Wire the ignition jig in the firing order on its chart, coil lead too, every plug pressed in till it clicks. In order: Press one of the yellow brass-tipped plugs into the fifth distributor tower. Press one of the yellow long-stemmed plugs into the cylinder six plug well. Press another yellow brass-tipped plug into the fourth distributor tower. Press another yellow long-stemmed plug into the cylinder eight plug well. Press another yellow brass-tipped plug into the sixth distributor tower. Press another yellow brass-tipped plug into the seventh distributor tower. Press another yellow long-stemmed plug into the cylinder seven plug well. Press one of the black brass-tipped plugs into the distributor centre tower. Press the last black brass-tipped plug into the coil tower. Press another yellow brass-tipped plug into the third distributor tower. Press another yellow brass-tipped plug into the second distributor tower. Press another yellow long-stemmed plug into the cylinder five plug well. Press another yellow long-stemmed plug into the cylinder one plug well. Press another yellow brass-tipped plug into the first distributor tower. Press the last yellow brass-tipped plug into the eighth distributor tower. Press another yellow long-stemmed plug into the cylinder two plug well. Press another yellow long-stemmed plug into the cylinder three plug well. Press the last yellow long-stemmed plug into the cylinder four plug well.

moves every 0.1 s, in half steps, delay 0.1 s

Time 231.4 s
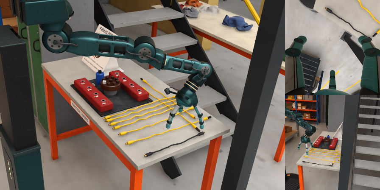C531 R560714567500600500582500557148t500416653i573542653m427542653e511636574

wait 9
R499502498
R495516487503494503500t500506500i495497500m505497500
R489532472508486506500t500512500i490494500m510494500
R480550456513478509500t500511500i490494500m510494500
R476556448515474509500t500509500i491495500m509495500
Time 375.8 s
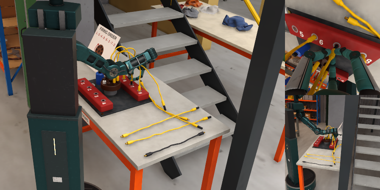C531 R496750733464593509530520407011t500487651i513507651m488507651e467710676

Rm520487487
Rm520487487
R500500500m520487487
R500504500m520487487
R500506500m520487487
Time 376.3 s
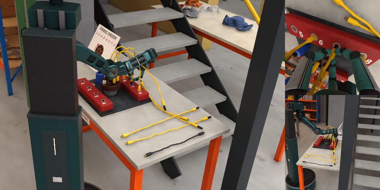C531 R496750733464593509530520407011t500487651i513507651m488507651e467710676

R500510500m520487487
R500514500m520487487
R500516500m520487487
R500518500t500519489i476486483m523485484
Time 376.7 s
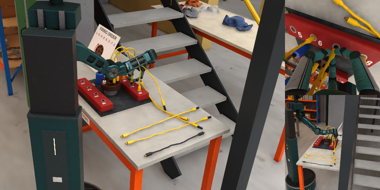C531 R496752733464593509531520407011t500487651i513507651m488507651e467710676

R501520502t500521487i473484480m526483481
R501520502t500524485i471483477m528482478
R498524501m528482478
R498526501m528482478
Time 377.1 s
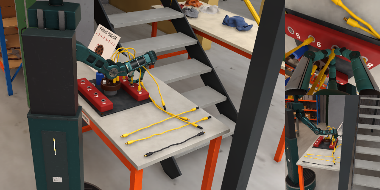C531 R497754733464593509530521407010t500487651i512507651m488507651e467710676

R498530501m528482478
R498528501m528482478
R498524501m528482478
Rm528482478
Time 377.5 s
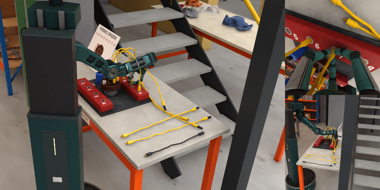C531 R497756733464593509531521407010t500487651i512507651m488507651e467710676

R498518501m528482478
Rm528482478
Rm528482478
Rm528482478
Rt500518489i478487484m522486485
R498512501t500506497i492495496m508495496
R498506501t500499500i501500500m500500501
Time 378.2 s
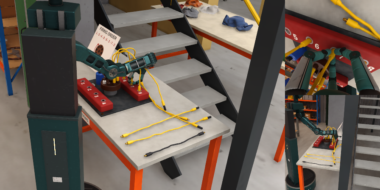C531 R497756733464593509531521407010t500487651i512507651m488507651e467710676

R498504501t500499500m499500500
R498502501t500499500i501501500m499501500
R498498501t500498500i502501500m499501499
R498496501t500497500i503502500m498501499
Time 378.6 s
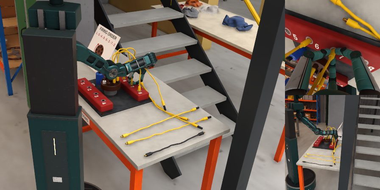C531 R497756733464593509530520407015t500485651i514508651m486508652e467711676

R506486498
R515474496
R525460493t500498501m498501501
R531450492t500497501i501501501m498501501
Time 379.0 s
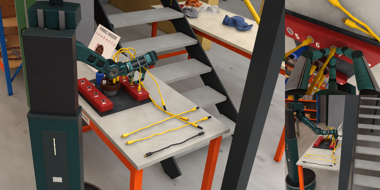C531 R499753732464593509530520407020t500482651i517510651m484509651e468709676

R535444493t500497501i502501501m498501501
R533448493499498498500t500496501i503502501m497502501
R526462497502488491500
R519478501502478483500t500498500
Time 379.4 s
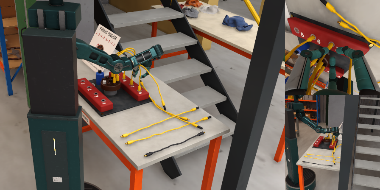C531 R505742731465593508532520407026t500478652i519511652m482511652e474702677

R518488506504474476500
R519492508504472474500
R523496508506472474500
R525498510505472472500
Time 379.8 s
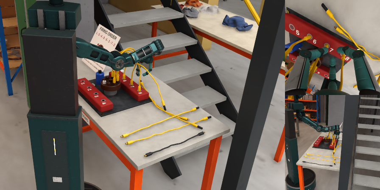C531 R510740732480598506552516416029t500477652i520511652m481511652e475698679

R527500509505472472500
R528498511505472472500
R530500511504472474500
R530500511504472474500
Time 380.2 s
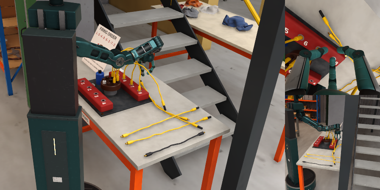C531 R516740734498600507570507429029t500477652i520512652m481511652e475696682

R529502509506472474500
R529502509505470472500
R529502509505470472500
R529502509506472474500
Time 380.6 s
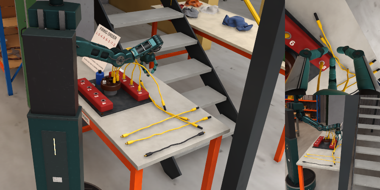C531 R523740736515598512583494445029t500477652i520512652m481511652e475695683

R529502507504472474500
R531502506504470474500
R531502506504470474500
R531502506504472474500
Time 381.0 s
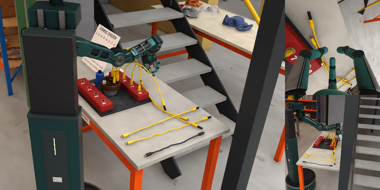C531 R530740738529593520591480463029t500477652i520512652m481511652e475695684

R530502505504472474500
R528502505504470474500
R528502505504470474500
R528500505504470474500
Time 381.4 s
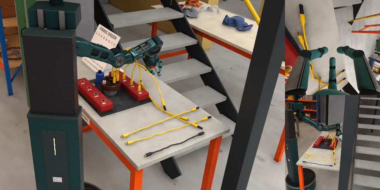C531 R536741739541586530591464481029t500477652i520512652m481511652e475696683

R528500503504472474500
R527500501503472472500
R527498501503470472500
R525496502502470475500
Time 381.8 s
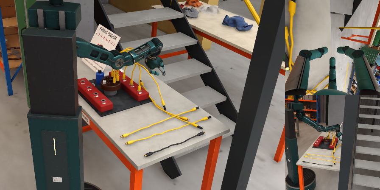C531 R542740740549577542585447499029t500477652i520512652m481511652e474698681

R525498502502472475500
R523498500501472473500
R521496501501470473500
R523494500501470473500
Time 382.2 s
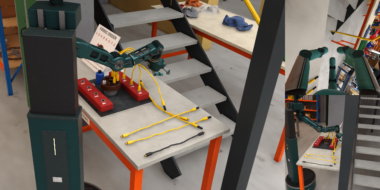C531 R547739741552567553572432515029t500477652i520512652m481511652e474699679

R522494498501472473500
R518494497502472475500
R516494498500476477500
R514494498501480479500
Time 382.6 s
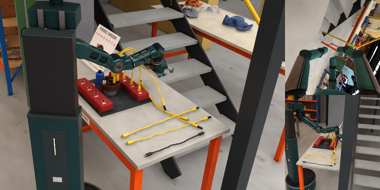C531 R552738741551557565554420527029t500477652i520512652m481511652e475701677

R510496497500484484500
R506496498499488490500
R504498499500494494500
hold
